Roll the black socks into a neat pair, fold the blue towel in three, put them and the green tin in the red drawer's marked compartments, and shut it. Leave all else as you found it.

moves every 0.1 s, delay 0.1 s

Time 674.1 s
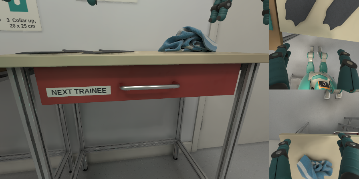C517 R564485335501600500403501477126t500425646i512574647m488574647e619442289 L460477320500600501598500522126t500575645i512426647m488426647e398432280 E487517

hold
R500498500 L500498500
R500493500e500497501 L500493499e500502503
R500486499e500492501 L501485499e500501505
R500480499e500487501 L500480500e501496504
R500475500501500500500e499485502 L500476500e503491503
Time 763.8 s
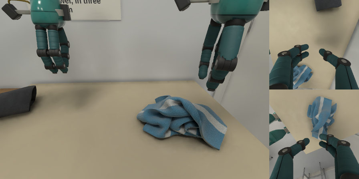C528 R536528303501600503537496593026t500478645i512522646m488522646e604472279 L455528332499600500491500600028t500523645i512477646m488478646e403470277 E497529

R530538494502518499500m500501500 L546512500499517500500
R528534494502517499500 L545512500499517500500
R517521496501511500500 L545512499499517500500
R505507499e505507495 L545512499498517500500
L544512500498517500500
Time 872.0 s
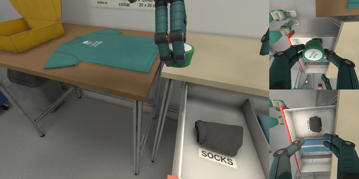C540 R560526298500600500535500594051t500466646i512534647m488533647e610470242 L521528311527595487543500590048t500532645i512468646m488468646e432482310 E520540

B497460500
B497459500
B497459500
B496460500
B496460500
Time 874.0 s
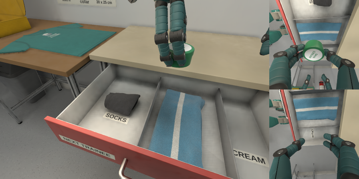C540 R560526298500600500535500594051t500466646i512534647m488533647e610470242 L521528311527595487543500590048t500532645i512468646m488468646e432482310 E520540

B498481500
B499484500
B499486500
B499488500
B499490500
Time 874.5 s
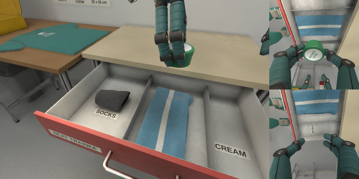C540 R560526298500600500535500594051t500466646i512534647m488533647e610470242 L521528311527595487543500590048t500532645i512468646m488468646e432482310 E520540

B499492500
B499494500
B500496500
hold
hold
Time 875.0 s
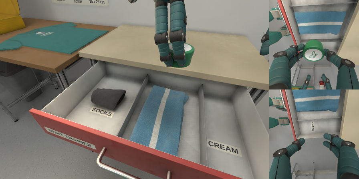C540 R560526298500600500535500594051t500466646i512534647m488533647e610470242 L521528311527595487543500590048t500532645i512468646m488468646e432482310 E520540

hold
hold
hold
R502501498501499500500t500501500i500499500m500499500 L502501499500499500500
R512508487506495499500t500505500i500495500m500495500 L512510496500492500500
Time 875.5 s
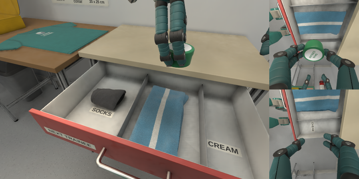C540 R560526298500600500535500594051t500466646i512534647m488533647e610470242 L521528311527595487543500590048t500532645i512468646m488468646e432482310 E520540

R522515475511491499500 L522519493500485500500
R528519468513489499500t500505500i500495500m500495500 L528523491500482500500
R529519468514489499500t500506500i500495500m500495500 L528523490501481500500
R528520469514488498500t500506500i500495500m500495500 L527524491501481500500
R527519470513488498500t500506500i500495500m500495500 L527524491500481500500
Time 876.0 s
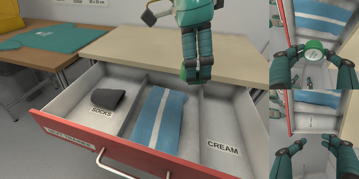C540 R571533286500598519520481596039t500472646i512528647m488527647e623472222 L532538308529595495518500598048t500532645i512468646m488468646e441488309 E520540

R527519469513489498500t500506500i500495500m500495500 L528524491500481500500
R528520469513489499500t500506500i500495500m500495500 L527524490501481500500
R527520469513488499500t500506500i500495500m500495500 L526524491501481500500
R524521469514488498500t500506500i500495500m500495500 L525525491500482500500
R517523470514489499500t500506500i500495500m500495500 L525530492500486500500
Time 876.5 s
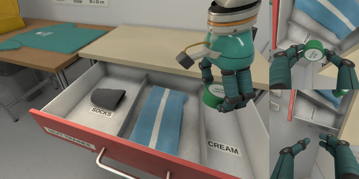C540 R584543271497591540500460592024t500480646i512522647m488521647e630466189 L546550304529596504486500599048t500532645i512468646m488468646e455496304 E520540

R510524472514491500500t500506500i500495500m500495500 L524535492501490500500
R502523476513493502500t500506500i500495500m500495500 L520537493
R495522480513494503500t500506500i500495500m500495500 L516536494
R492522482512495503500t500506500i500495500m500495500 L512534496
R490523481511495503500t500505500i500495500m500495500 L509530496
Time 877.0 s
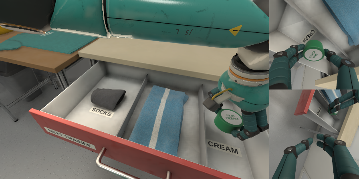C540 R588556256486577563486436575007t500490646i512514647m488513647e628463171 L559569300527596510467500595048t500532645i512468646m488468646e469505295 E520540

R488523482512495503500i500495500m500495500e492533470 L507526497
R487524482512495503500i500495500m500495500 L505523498
R487523483512495503500i500495500m500495500 L502520499
R487522484512495502500t500503499i500498499m500498499 L501515501
R484524485512497502500t500506497i500496498m500496498 L500511499
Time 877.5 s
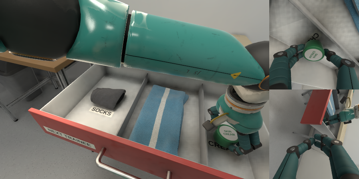C540 R581567247475560576484420558000t500494646i512507647m488507647e621482152 L562583298527596510467500595048t500532645i512468646m488468646e474510289 E520540

R477526489512499502500t500509496i500494497m500494497 L499505499
R468524497511501502500t500508495e432559469
R459520508509503503500t500501500i500499500m500499500
R454516515508505503500t500501500
R453516517507505502500
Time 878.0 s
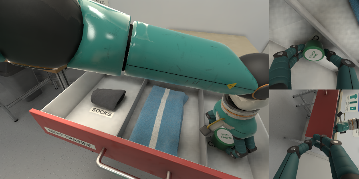C540 R567579245472542586487409540000t500497644i512505646m488505646e588515131 L563586298528595510468499595048t500532645i512468646m488468646e474511287 E520540

R463510515506504502500t500502499 Li500516496
R481504508
hold
hold
hold
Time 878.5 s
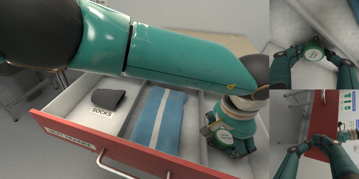C540 R552584251476534591491406533000t500496645i512506646m488506646e569528132 L562587298528596510468500595047t500533645i512468646m488468646e474511287 E520540

hold
Lt500487498i500512498m500510498
Lt500496499i500504499m500503499
Lt500501500i500499500m500499500
Lt500502500i500498500m500498500
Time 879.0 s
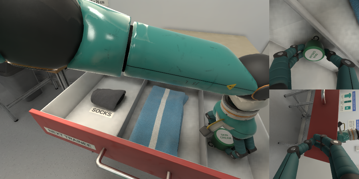C540 R552584251476534591492406533000t500496645i512506646m488506646e570527132 L562587298528596510467500595048t500533645i512468646m488468646e474511287 E520540

Lt500503500i500497500m500497500
Lt500503500i500496500m500496500
Lt500508500i500492500m500492500
hold
Lt500505500
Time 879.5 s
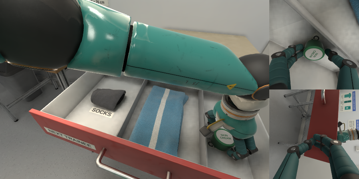C540 R552584251476534591492406533000t500496645i512506646m488506646e570527132 L562587298528596510468500595058t500538645i512463646m488463646e474511287 E520540

hold
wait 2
L500499501
L500494501
L500487500
L499477501
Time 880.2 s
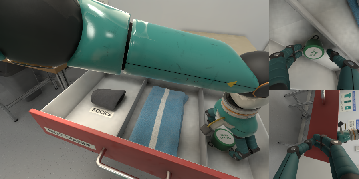C540 R552584251476534591492406533000t500496645i512506646m488506646e570527132 L562585298528596510467500595068t500543645i512458646m488458646e474511287 E520540

L496467502
L490458504
L484454506
L481452507
L482454506
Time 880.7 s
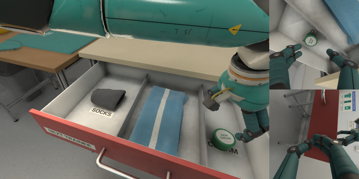C540 R552584251476534591492406533000t500496645i512506646m488506646e570527132 L557564300528595510468499595068t500543645i512458646m488458646e467504296 E520540

L489472504
L496491501
L500500500
hold
hold
